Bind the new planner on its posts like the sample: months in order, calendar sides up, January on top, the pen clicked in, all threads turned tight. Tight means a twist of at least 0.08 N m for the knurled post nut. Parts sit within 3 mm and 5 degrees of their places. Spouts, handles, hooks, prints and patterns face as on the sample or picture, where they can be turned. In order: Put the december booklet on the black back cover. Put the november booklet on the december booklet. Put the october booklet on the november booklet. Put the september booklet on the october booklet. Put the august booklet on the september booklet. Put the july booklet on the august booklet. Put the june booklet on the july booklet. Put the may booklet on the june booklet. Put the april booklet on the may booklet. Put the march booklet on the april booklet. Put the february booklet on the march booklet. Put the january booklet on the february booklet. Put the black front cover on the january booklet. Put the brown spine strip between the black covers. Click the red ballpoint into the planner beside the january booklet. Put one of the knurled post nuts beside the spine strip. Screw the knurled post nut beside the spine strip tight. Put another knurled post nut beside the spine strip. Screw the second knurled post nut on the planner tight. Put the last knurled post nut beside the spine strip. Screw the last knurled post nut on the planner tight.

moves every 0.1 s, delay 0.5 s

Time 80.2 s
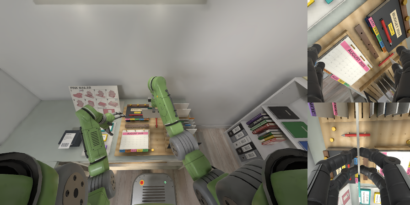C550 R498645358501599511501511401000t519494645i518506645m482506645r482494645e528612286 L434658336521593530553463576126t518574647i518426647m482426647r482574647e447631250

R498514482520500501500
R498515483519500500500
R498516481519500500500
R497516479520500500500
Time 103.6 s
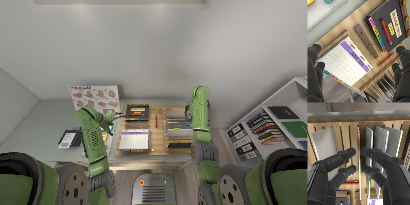C550 R564663353500600500502500400008t519488646i518512647m482513646r482488647e553619279 L434658336521593530553463576126t518574647i518426647m482426647r482574647e447630251

R500512500
R500509500
R500505500
hold
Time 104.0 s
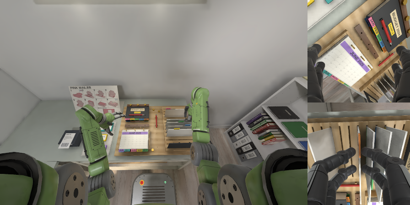C550 R564668353500600500502500400008t519488646i518512647m482513646r482488647e553622278 L434658336521593530553463576126t518574647i518426647m482426647r482574647e447630251

R500502498i500501500
Rt500502500i500497500m500498500r500503500
Rt500504500i500495500m500496500r500505500
Rt500504500
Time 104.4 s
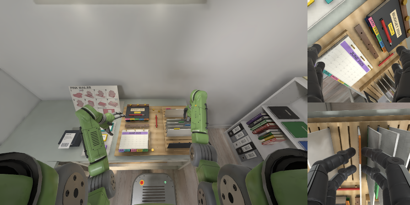C550 R564671353500600500502500400008t519488646i518512647m482512646r482488647e553623278 L434658336521593530553463576126t518574647i518426647m482426647r482574647e447630251

Rt500504500i500495500m500496500r500505500
Rt500500501i500499500m500499501r500501500
Rt500512494i500481490m500483491r500518490
Rt500524485i500465476m500467478r500534477
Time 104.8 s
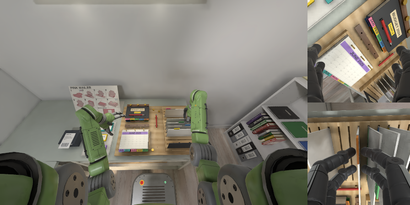C550 R564672353500600500502500400004t519489646i518510647m482510646r482489647e553624278 L434658336521593530553463576126t518574647i518426647m482426647r482574647e447630251

Rt500532477i500456463m500457465r500544464
Ri500457464m500459466
Rt500530479i500457465m500459467r500542466
hold
hold
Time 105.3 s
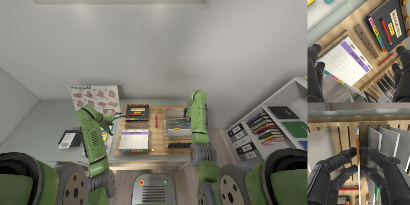C550 R564672353500600500502500400000t519492647i518507647m482507646r482492647e553624278 L434658336521593530553463576126t518574647i518426647m482426647r482574647e447630251

hold
R500489499
R499477499
R492469499
R483468498501500500500
R468473497502500500500
R454479496502500500500
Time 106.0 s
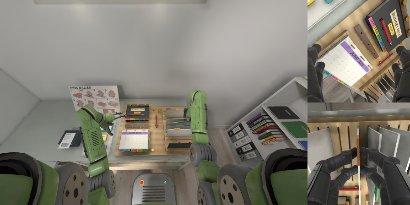C550 R564672353500600500502500400000t519494645i518506646m482506645r482494645e553623278 L434658336521593530553463576126t518574647i518426647m482426647r482574647e447630251

R447483496503500500500
R445482496503500501500e484492496 Le500501501
R445483496503500501500e484489497 Le500502501
R446483496503500501500
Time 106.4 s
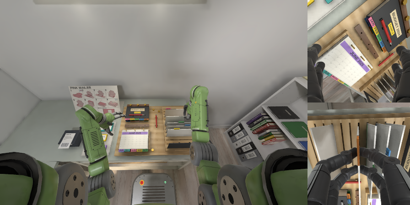C550 R559660353500600502502502400000t519494645i518506646m482506645r482494645e551618278 L434658336521593530553463576126t518574647i518426647m482426647r482574647e446630251

R447483495503500501500
R447481496503500501500
R447483496504500501500e482489503 Le500501501
R449485495505500501500
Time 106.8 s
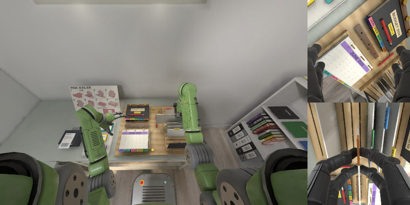C550 R537653352500600506502506400000t519494645i518506646m482506645r482494645e544616276 L434658336521593530553463576126t518574647i518426647m482426647r482574647e447631251

R459492491510500501500
R471501488516500501500
R485508486519500501500
R494511486520500501500
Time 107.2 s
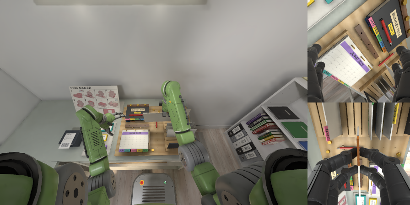C550 R514646351500599510502510401000t519494645i518506646m482506645r482494645e536613277 L434659336521593530553463576126t518574647i518426647m482426647r482574647e447632251

R498513486520500501500
R499513486519500501500
R498514485519500501500
R498515484520500501500
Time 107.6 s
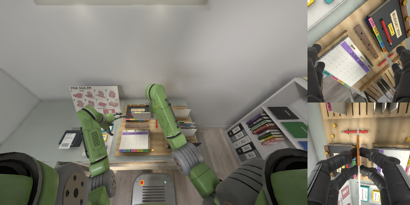C550 R499645347500596527501527404000t519494645i518506646m482506645r482494645e534620268 L434659336521593530553463576126t518574647i518426647m482426647r482574647e447632251

R498516481520500500500
R498517478520500500500
R499518475520500501500
R499519472520500501500
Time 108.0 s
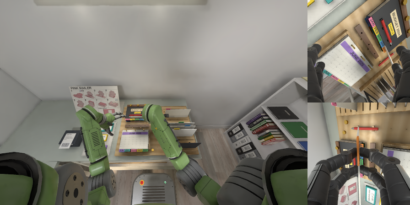C550 R497650343500585553501553415000t519494645i518506646m482506645r482494645e541632253 L434659336521593530553463576126t518574647i518426647m482426647r482574647e446632251

R499520469520500501500
R499521467520500501500
R499522466520500500500
R498523466520500500500
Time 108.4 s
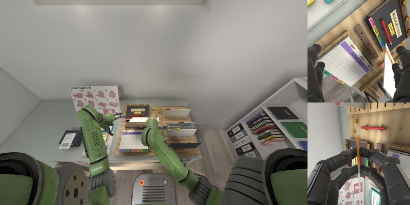C550 R496656336500566575501575434000t519494645i518506646m482506645r482494645e555637240 L434659336521593530553463576126t518574647i518426647m482426647r482574647e447632251

R492523468520500501500
R483523471519500501500t500529480m500459466r500541467
R471521478517500500500
R462519485515500500500
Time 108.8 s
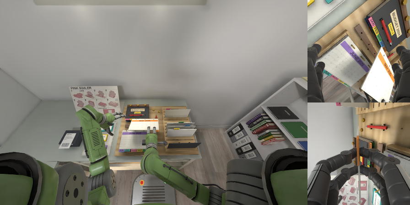C550 R495663325499545589501589455000t519494645i518506646m482506645r482494645e566638237 L434659336521593530553463576126t518574647i518426647m482426647r482574647e446632252

R464515491511500500500
R472513494507500500500
R484514496504500500500
R494514498
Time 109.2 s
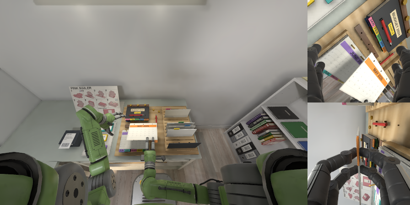C550 R492672312499518598501598482000t519494645i518506646m482506645r482494645e566641244 L434659336521593530553463576126t518574647i518426647m482426647r482574647e446632251

R500509499
R502503500
hold
hold
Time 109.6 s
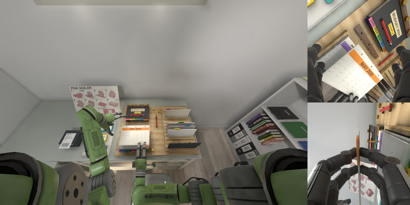C550 R477679307498499600501600501000t519494645i518506646m482506645r482494645e546644245 L435659336521593530553463576126t518574647i518426647m482426647r482574647e447632251

R500502498
R500505497500500501500
R501506497
R501505498499500501500
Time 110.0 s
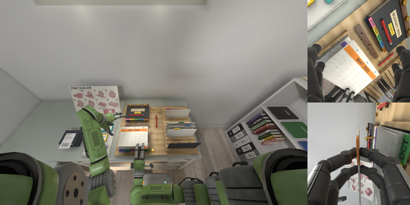C550 R476683307498499600501600501000t519494645i518506646m482506645r482494645e544645245 L434659336521593530553463576126t518574647i518426647m482426647r482574647e447632251

R501504499496500500500
R501502500494500500500
R501500500495500500500
R501499499497500500500
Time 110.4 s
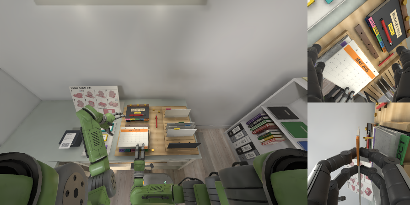C550 R476684306498499600500600501000t519494645i518506646m482506645r482494645e543645245 L434659336521593530553463576126t518574647i518426647m482426647r482574647e447632251

R501500499498500500500
hold
hold
hold
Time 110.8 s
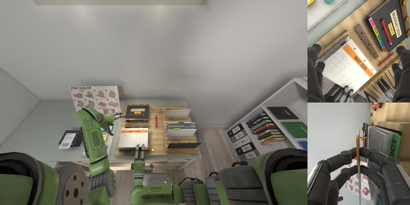C550 R476686306498505600500600495000t519494645i518506646m482506645r482494645e544645245 L434659336521593530553463576126t518574647i518426647m482426647r482574647e447632251

R501499500497500500500
R501499501493500500500
R500499501492500501500
R500499501492500500500t500523486i500465476m500466476r500533478
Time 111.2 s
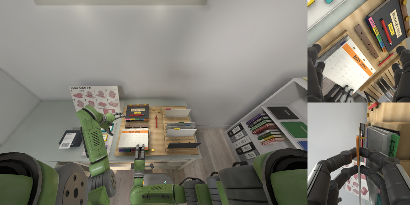C550 R476686306498508600501600492000t519494645i518506646m482506645r482494645e545644245 L434659336521593530553463576126t518574647i518426647m482426647r482574647e447632251

R501499500495500500500t500508496i500487494m500487494r500513494
Rt500499500i500500501m500500501r500500501
R501500497499500501500t500499500i500501500m500501500r500499500
R500500496t500499499i500502499m500501499r500499499
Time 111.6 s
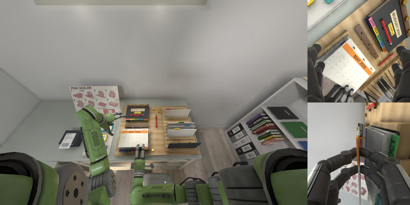C550 R476686307498514599501599486000t519494645i518506646m482506645r482494645e547644245 L434659336521593530553463576126t518574647i518426647m482426647r482574647e447632251

R500502493498501500500t500499499i500501499m500501499r500499499
R501503490496501500500i500501499
R501504487495500500500
R502504485495500500500
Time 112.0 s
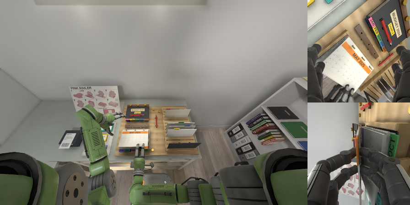C550 R476686307498520598500598480000t519492646i518507647m482508646r482492647e549644245 L434659336521593530553463576126t518574647i518426647m482426647r482574647e447632251

R504501482494500500500t500501500
R508497482494500500500i500499500
R518488489494500500500
R527477499494500500500t500499501i500501500m500501500r500498500
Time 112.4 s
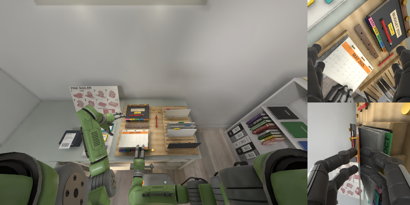C550 R476687304499524597500597476003t519490645i518509646m482509646r482491646e548644245 L434659336521593530553463576126t518574647i518426647m482426647r482574647e447632251

R532471515491500499500t500498501i500502500m500502500
R532469529487501499500t500497501i500503501m500503501r500497501
R529469538484501500500
R527469542483500500500
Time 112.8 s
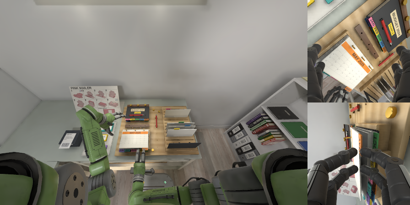C550 R478688298499532595500595468003t519491645i518510646m482509645r482491646e551643246 L434659336521593530553463576126t518574647i518426647m482426647r482574647e447632252

R526470543483500500500
R527471542482501500500
R532473540482501500500
R536476537481500499500
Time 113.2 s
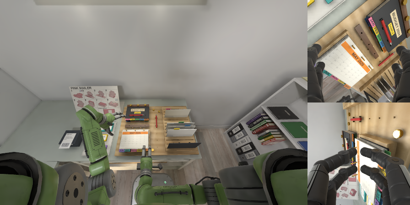C550 R491676305499548588501588452006t519489646i518511646m482511646r482489646e569639242 L434659336521593530553463576126t518574647i518426647m482426647r482574647e446632251

R541480532481500499500
R545484528481500499500
R550489521481500499500
R553493515481500499500
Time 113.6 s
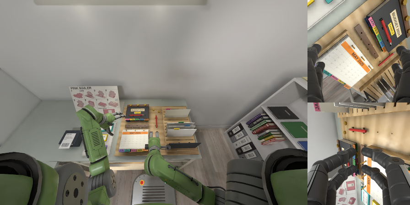C550 R502665322499570572500572430008t519488646i518512647m482512646r482488647e563636233 L434659336521593530553463576126t518574647i518426647m482426647r482574647e446632252

R556497510481500499500
R557501507481500499500
R557502505482500499500
R555503504483501499500
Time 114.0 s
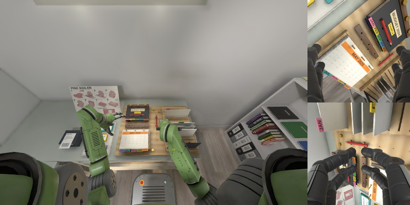C550 R518658333499585553501553415008t519488646i518512647m482512646r482488647e552634238 L434659336521593530553463576126t518574647i518426647m482426647r482574647e447632251

R549506502484501498500
R539510500487500498500
R526513498491500499500
R516514497495500499500
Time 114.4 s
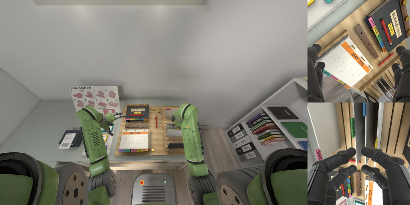C550 R543657338498597524501524403008t519488646i518512647m482512646r482488647e548626254 L434659336521593530553463576126t518574647i518426647m482426647r482574647e447632251

R507509497
R502504497499500499500
hold
hold
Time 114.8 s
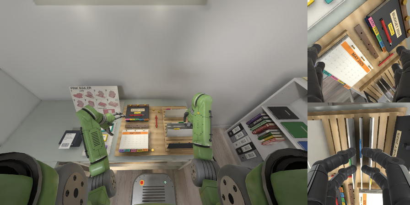C550 R560660338499600505501505400008t519488646i518512647m482512646r482488647e551621263 L434659336521593530553463576126t518574647i518426647m482426647r482574647e446632251

R500499500
hold
R499504500
R499511501501499500500
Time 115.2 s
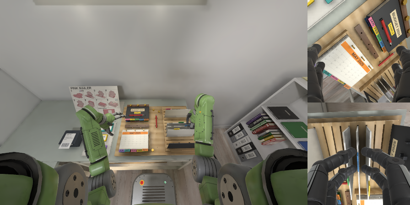C550 R565664338499600500501500400008t519488646i518512647m482512646r482488647e552621264 L434659336521593530553463576126t518574647i518426647m482426647r482574647e446632251

R499515501
R499515501
R500513500
R500511499
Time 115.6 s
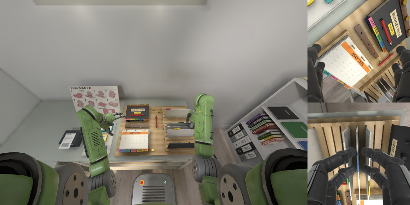C550 R565664338500600500501500400008t519488646i518512647m482512646r482488647e552621265 L434659336521593530553463576126t518574647i518426647m482426647r482574647e446632251

R500508499
hold
R500502498500500499500
hold
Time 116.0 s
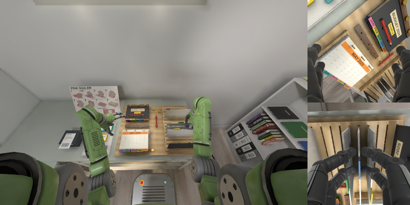C550 R564671339500600500502500400008t519488646i518512647m482512646r482488647e551625264 L434659336521593530553463576126t518574647i518426647m482426647r482574647e446632251

Rt500504500i500495500m500496500r500504500
hold
Ri500494499m500496500r500504500
Rt500504500i500494499m500495500r500504500
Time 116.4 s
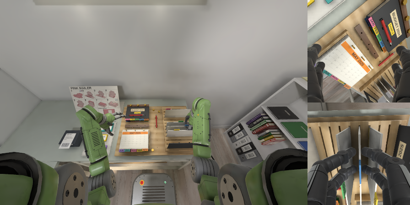C550 R564672339500600501502501400008t519488646i518512647m482512646r482489646e551626264 L434659336521593530553463576126t518574647i518426647m482426647r482574647e446632251

Rt500505498i500491496m500492497r500507497
Rt500517490i500473484m500475485r500525485
Rt500528481i500460469m500461470r500539470
Rt500531478i500456464m500458465r500542465
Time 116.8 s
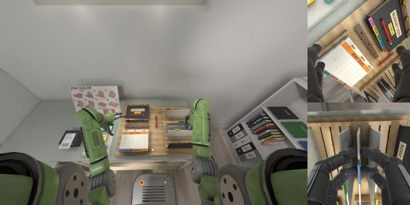C550 R564672339500600501502501400001t519491646i518509647m482509647r482492646e551626264 L434659336521593530553463576126t518574647i518426647m482426647r482574647e446632251

Rt500530479i500457465
R500501498m500459467r500541467
R500492498t500529480
R499481498
R493471499
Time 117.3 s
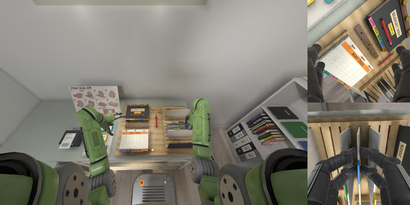C550 R564672339500600501502501400000t519494645i518507646m482507646r482494645e551626264 L434659336521593530553463576126t518574647i518426647m482426647r482574647e446632251

R484468498
R469472496502500500500
R455478496503500501500
R447482496503500501500
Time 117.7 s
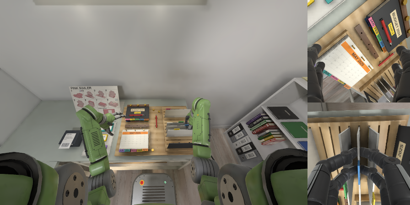C550 R564670339500600501502501400000t519494645i518506646m482506645r482494645e551624264 L434659336521593530553463576126t518574647i518426647m482426647r482574647e446632251

R446482496503500501500
R446482496502500501500
R445482496502500501500
R446482496503500501500
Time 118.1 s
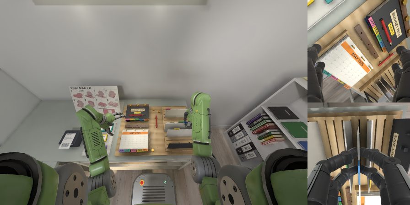C550 R555659338501600503502503400000t519494645i518506646m482506645r482494645e549620263 L434659336521593530553463576126t518574647i518426647m482426647r482574647e446632251

R446482495503500501500
R446482495504500501500
R447484495504500501500
R457490495509500501500e489499497 Le500501500
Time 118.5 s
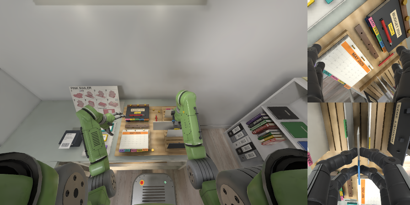C550 R532651337501600506502506400000t519494645i518506646m482506645r482494645e544618263 L434659336521593530553463576126t518574647i518426647m482426647r482574647e447632251

R469498494515500501500e497509484
R483505493519500501500e505524476 Le500497498
R494509493520499501500
R499511493520499501500
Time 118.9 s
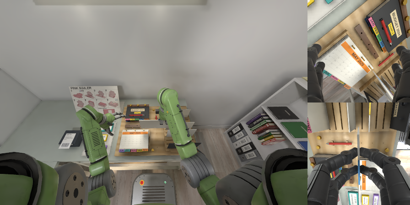C550 R509644335501599512502512401000t519494645i518506646m482506645r482494645e537615266 L434659336521593530553463576126t518574647i518426647m482426647r482574647e447632251

R499512493520500501500
R499513493520500501500
R498514492519500501500
R498515489520500501500
